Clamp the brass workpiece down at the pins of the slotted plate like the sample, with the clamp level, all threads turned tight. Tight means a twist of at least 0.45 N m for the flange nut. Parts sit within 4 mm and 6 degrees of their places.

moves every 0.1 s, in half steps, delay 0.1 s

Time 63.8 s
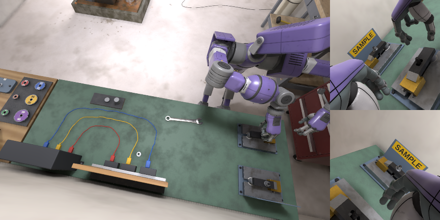C566 R633684303500600500515500401048t515515624i524578626m506578625r490540566e556631352 L684682308499600500558501581045t515483624i524423625m506423626r490460566e753654376

R482492503
R494498500502494500500
hold
R500500498500500500500
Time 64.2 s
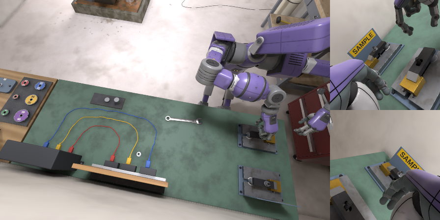C566 R630682303500600500526500403048t515515624i524578626m506578625r490540566e552632353 L684682308500600500558501581045t515483624i524423625m506423626r490460566e753654376

hold
B501498498
B503495494
B505490489
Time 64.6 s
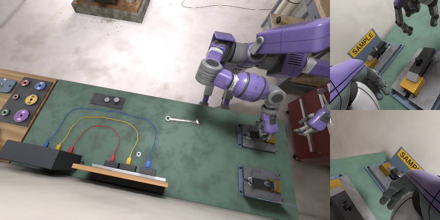C566 R628682303500600500525500403048t515515624i524578626m506578625r490540566e550631353 L683682308499600500559501581045t515483624i524423625m506423626r490460566e751654375

B507486484
B508482479
B510479475
B512476471
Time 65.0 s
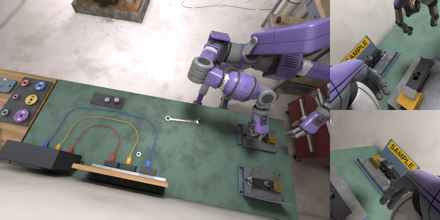C566 R611682301500600500518500402048t515515624i524578626m506578625r490540566e539631356 L665682303499600500564501577045t515483624i524423625m506423626r490460566e741654366

B513473468
B514470464
B516466461
B517464458
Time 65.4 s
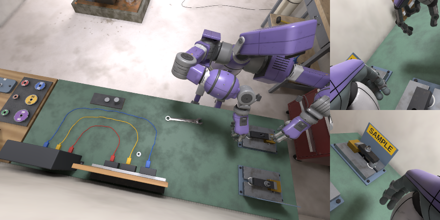C566 R588682301500600500509500400048t515515624i524578626m506578625r490540566e519631363 L642682297499600500571501571045t515483624i524423625m506423626r490460566e721654352

B517462456
B518461454
B518460453
B519459452
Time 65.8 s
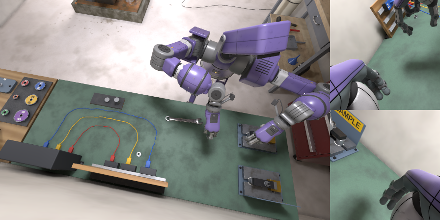C566 R554682304500600500496500400048t515515624i524578626m506578625r490540566e494631375 L607682294500600500580501561045t515483624i524423625m506423626r490460566e692654338

B519459452
B519459452
B519459452
R500500502 B518460453
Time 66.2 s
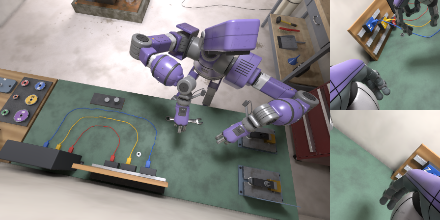C566 R519682313500600500482500402048t515515624i524578626m506578625r490540566e469632391 L570682294500600500587500549045t515483624i524423625m506423626r490460566e661654327

B518461455
B517463457
B516465459
B515467461
